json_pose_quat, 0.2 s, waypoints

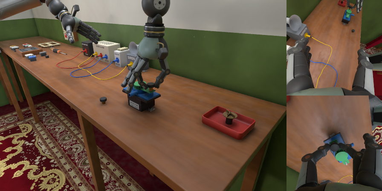R 526 -150 99, -9 2 -100, -96 27 9, 20, tips 0 -19 144, 23 81 144, 0 18 146, -23 84 143. L 485 319 190, 24 -77 -59, -93 -37 10, 126, tips 0 76 145, 23 -74 147, 0 -74 147, -23 -74 147. Base. Camera 199 -604 335, 49 75 -44, 83 -56 -5
{"right": {"position": [0.526, -0.150, 0.099], "rotation": [0.029, 0.605, -0.795, -0.035], "gripper": 0.020, "thumb": [0.000, -0.019, 0.144], "index": [0.023, 0.081, 0.144], "middle": [0.000, 0.018, 0.146], "ring": [-0.023, 0.084, 0.143]}, "left": {"position": [0.485, 0.319, 0.190], "rotation": [0.287, 0.750, -0.484, 0.347], "gripper": 0.126, "thumb": [0.000, 0.076, 0.145], "index": [0.023, -0.074, 0.147], "middle": [0.000, -0.074, 0.147], "ring": [-0.023, -0.074, 0.147]}, "base": [0.000, 0.000, 0.000]}

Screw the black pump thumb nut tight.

{"right": {"position": [0.528, -0.149, 0.099], "rotation": [0.016, 0.407, -0.912, -0.044], "gripper": 0.005, "thumb": [0.000, -0.008, 0.139], "index": [0.023, 0.078, 0.145], "middle": [0.000, 0.000, 0.139], "ring": [-0.023, 0.089, 0.140]}}
